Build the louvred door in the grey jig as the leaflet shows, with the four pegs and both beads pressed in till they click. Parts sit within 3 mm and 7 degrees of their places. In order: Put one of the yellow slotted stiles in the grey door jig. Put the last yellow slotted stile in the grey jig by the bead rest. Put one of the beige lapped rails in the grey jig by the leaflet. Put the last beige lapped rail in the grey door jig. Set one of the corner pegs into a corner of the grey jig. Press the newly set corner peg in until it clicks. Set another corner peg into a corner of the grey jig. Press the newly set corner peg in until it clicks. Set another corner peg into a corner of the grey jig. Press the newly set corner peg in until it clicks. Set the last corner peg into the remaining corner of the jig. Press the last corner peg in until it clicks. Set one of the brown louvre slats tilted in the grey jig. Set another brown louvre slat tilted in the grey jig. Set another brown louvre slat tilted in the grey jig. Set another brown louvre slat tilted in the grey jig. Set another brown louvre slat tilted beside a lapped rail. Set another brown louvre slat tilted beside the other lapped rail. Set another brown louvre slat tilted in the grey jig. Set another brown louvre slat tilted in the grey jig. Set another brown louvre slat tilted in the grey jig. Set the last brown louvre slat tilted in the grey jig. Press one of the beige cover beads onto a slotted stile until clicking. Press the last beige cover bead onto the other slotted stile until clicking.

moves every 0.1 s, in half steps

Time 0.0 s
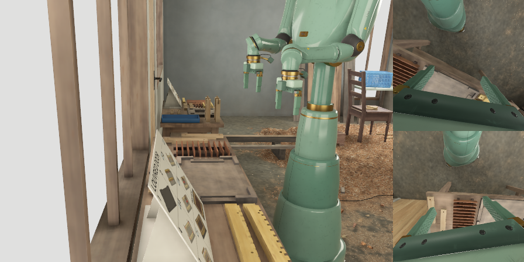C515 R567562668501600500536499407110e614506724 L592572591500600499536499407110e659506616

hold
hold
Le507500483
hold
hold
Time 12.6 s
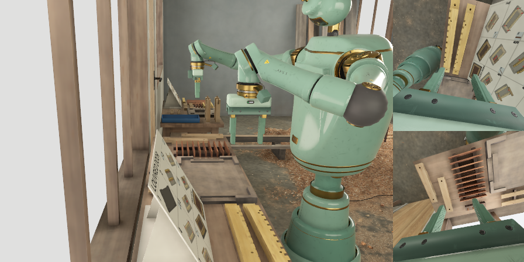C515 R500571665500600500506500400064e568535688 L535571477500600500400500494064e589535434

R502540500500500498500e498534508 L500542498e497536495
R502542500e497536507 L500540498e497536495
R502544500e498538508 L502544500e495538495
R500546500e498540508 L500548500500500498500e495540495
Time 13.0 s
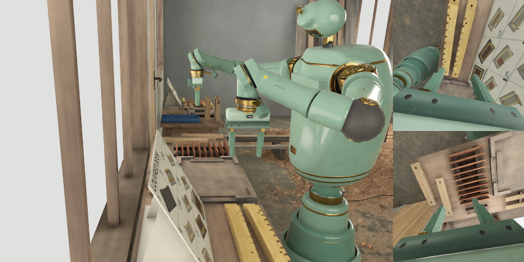C515 R501581666501600500506500400064e568543689 L535581477500600500400500494064e589543433

R500546500e498540508 L500546500e495540495
R500544498e498540508 L502542500e497540495
R502540500e498538508 L502540500e497538495
R502542500e498538508 L502542500e497538495
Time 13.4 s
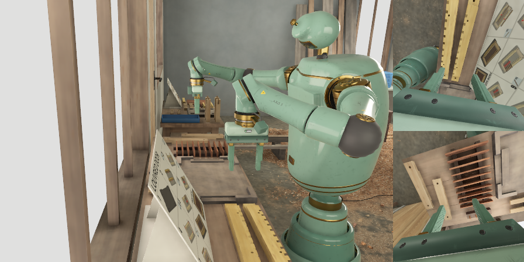C515 R500590665501600500506500400064e567551691 L535590477501600500400501494064e588551432

R502542500e498538508 L500542500e497538493
R500540500e498538508 L500540500e497538493
R500540498e498538508 L502540500e497538493
R502540498e498538508 L502540500e497540493
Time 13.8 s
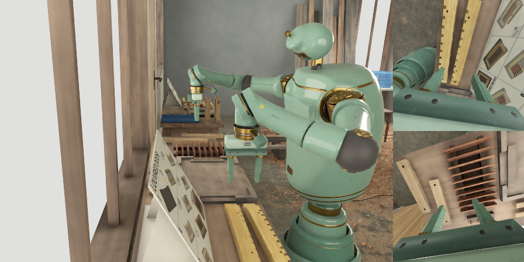C515 R500599665501600501506501400064e567559693 L535599477501600500400501494064e587559431

R504536501e500536508 L502536500e497538493
R502526500e498532508 L502526500500500502500e497532495
R502514500e499520506 L502516498e498522498
R502504500500500502500
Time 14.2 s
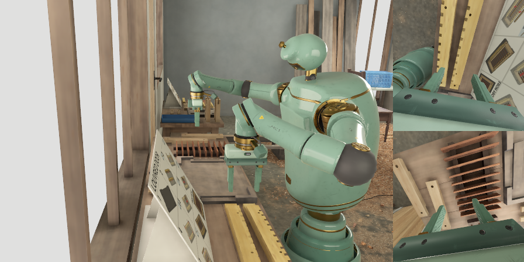C515 R501605666501600501506501400064e566566694 L535605477500600500400500494064e587566429

hold
L502500500
hold
hold
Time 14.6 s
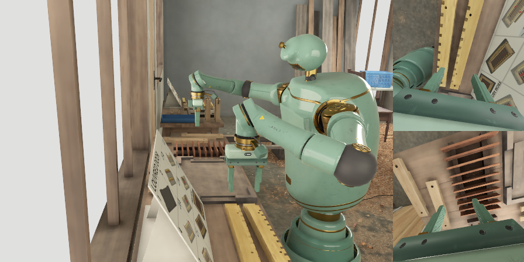C515 R501605666500600500506500400064e567566694 L535605477500600500400500494064e587566430

L507510495
L516522489500500500490
L528536483500498500500
L537544479
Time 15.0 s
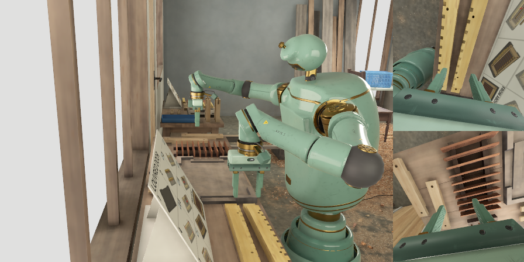C515 R501605666500600500506500400064e567566694 L538610475500600500400500493054e591566428

L539550475500496500500
L540550473
L540550473500498500500
L537548475500496500500
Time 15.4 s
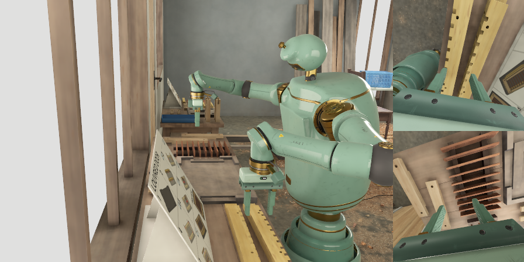C515 R501605666500600500506500400064e567566694 L546621469500600500400500491054e604563426

L530538481
L521528486
L512514492
hold
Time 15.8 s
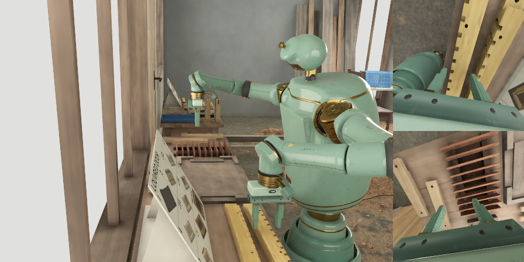C515 R501605666500600500506500400064e567566694 L551627466500600500401500490054e609560426

hold
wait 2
L500508500
L500518500500498500500
L500526500
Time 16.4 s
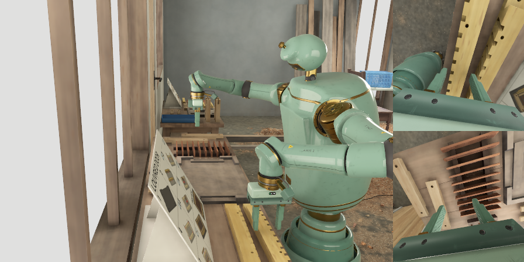C515 R501605666500600500506500400064e567566694 L551629466500600500401500489054e609561426

L500530500
L502526500
L502520500
L500512500
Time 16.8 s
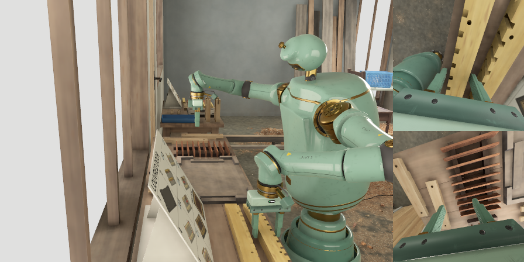C515 R501605666500600500506500400064e567566694 L551634466500600500401500489054e608562426

hold
hold
hold
L502498500500500502460
L502498500500500500460
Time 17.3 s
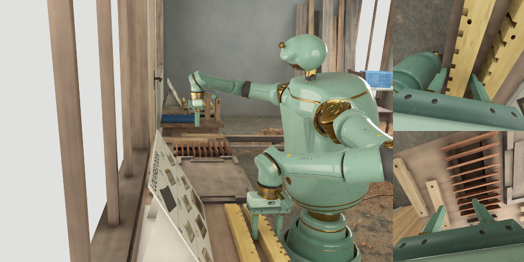C515 R501605666500600500506500400064e567566694 L551635466500600500401500489046e608562426

L502500500500500500460
L500500500500500500490
L500500500500500500490
L500500500500500500490
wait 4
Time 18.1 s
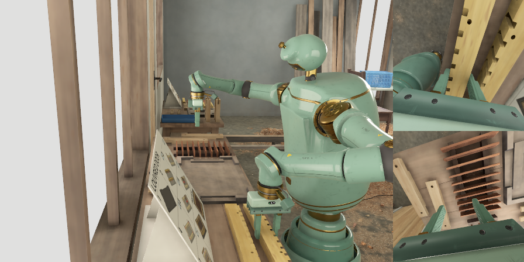C515 R501605666500600500506500400064e567566694 L551635466500600500401500489040e608562426

L500484500
L499464504
L500446522500504500500
L499438549500508500500
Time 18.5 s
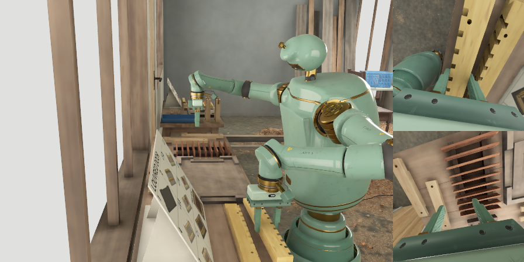C515 R501605666500600500506500400064e567566694 L551629468500600500401500490040e608562426

L496450585500514500500
L494472615500520500500e395556517
L493486631500524498500e366564531
L490490637502524498500e349554553
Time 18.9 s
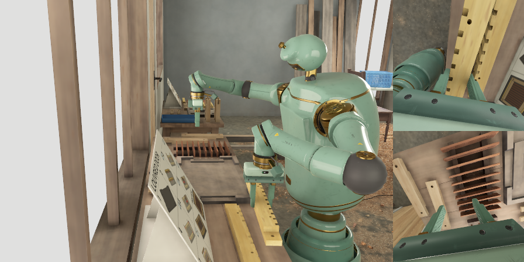C515 R501605666500600501506501400064e567566694 L550622490500600499400500503040e588572430

L494490637502524500500
L498490636502522500500
L498488636502522500500
L496490636502522500500
